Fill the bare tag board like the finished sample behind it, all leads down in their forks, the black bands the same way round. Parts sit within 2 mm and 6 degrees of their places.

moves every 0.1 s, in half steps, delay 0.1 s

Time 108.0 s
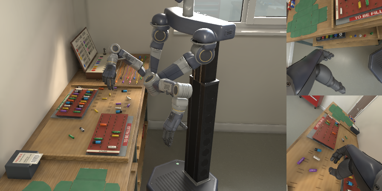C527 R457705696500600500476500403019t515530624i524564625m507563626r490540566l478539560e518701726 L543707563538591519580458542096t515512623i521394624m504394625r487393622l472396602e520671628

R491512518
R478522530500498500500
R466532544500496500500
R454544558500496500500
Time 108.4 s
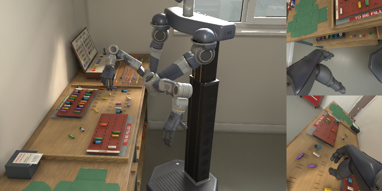C527 R453708701500600500477500403021t515529624i524565625m506565625r490540566l478539560e518701726 L543707563538591519580458542096t515512623i521394624m504394625r487393622l472396602e520671628

R448550567500496500500
R451552564500496502500
R461550551500496502500
R475546534
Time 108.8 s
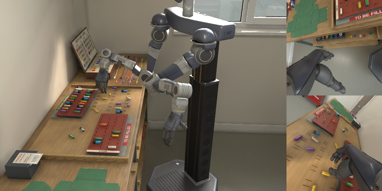C527 R442720714500600500480500402021t515529624i524565625m506565625r490540566l478539560e512700729 L543707563538591519580458542096t515512623i521394624m504394625r487393622l472396602e520671628

R487538520500498502500
R495524509
R500514502
hold
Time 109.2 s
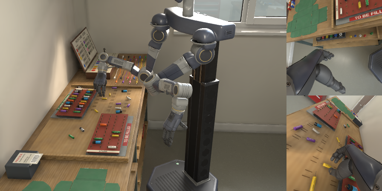C527 R439727718500600500481500402021t515529624i524565625m506565625r490540566l478539560e511699730 L543707563538591519580458542096t515512623i521394624m504394625r487393622l472396602e520671628

hold
hold
R510510498500486500500
R516520500500476500500
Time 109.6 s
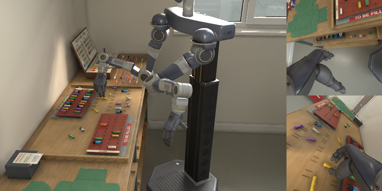C527 R439728718500600500481500402021t515529624i524565625m506565625r490540566l478539560e511699730 L543707563538591519580458542096t515512623i521394624m504394625r487393622l472396602e520671628

R510522500500482500500
R504522501
R502518502
R504512499
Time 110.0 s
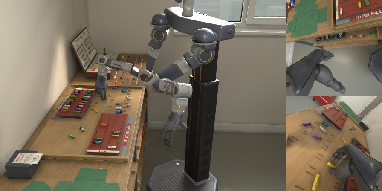C527 R441733718500600500493500400021t515529624i524565625m506565625r490540566l478539560e511699731 L543707563538591519580458542096t515512623i521394624m504394625r487393622l472396602e520671628

hold
R502502500
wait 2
Rt500505500i500496500m500496500
hold
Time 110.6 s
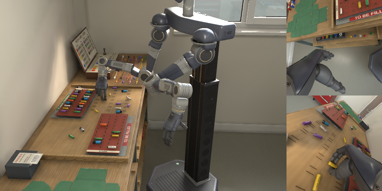C527 R441734718500600500493500400021t515529624i524565625m506565625r490540566l478539560e511699730 L543707563538591519580458542096t515512623i521394624m504394625r487393622l472396602e520671628

Ri500495500
Rt500506500i500495500m500496501
Rm500496500
Rt500504499i500499500m500498500
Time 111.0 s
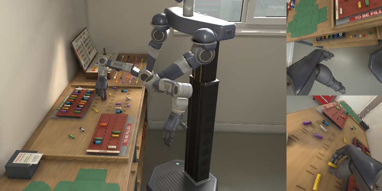C527 R441734718500600500493500400015t515531625i524560625m506561625r490540566l478539560e511699730 L543707563538591519580458542096t515512623i521394624m504394625r487393622l472396602e520671628

Rt501508498i499497499m500498499r500500499l501500499
Rt501510497i499497499m500498499r500500497l501500497
hold
Rr500500497
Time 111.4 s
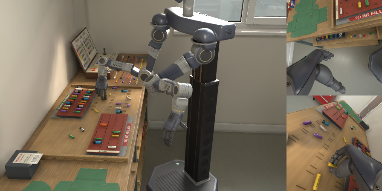C527 R441734718500600500493500400009t515533625i524557625m506558625r490540565l479539559e511699730 L543707563538591519580458542096t515512623i521394624m504394625r487393622l472396602e520671628

R504498497i500497499r500500497l501500497
R504494497
R502486500t500506499m500498499r500500497l500501498
R502474500t500505499i499497499r500501498l500501499
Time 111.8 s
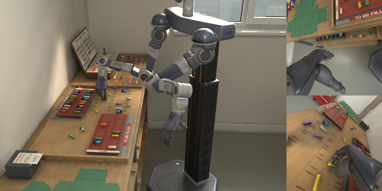C527 R441734718500600500493500400008t515535624i524557625m506558625r490540562l479539555e511699730 L543707563538591519580458542096t515512623i521394624m504394625r487393622l472396602e520671628

R503464495
R506458489
R512454474
R518452457
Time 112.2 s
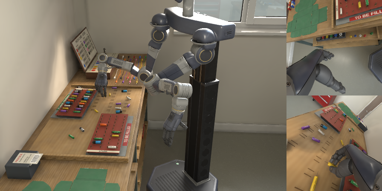C527 R441727717500600500493500400007t515535624i524557625m506558625r490541560l479540554e510699730 L543707563538591519580458542096t515512623i521394624m504394625r487393622l472396602e520671628

R527456437
R534462420
R539472411
R538482409500502500500
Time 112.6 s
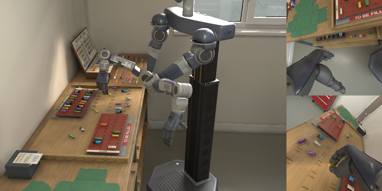C527 R447717703500600500493500400007t515535624i524557625m506558625r490541560l479540554e512700728 L543707563538591519580458542096t515512623i521394624m504394625r487393622l472396602e520671628

R538490409
R536496409
R536498409
R538500409
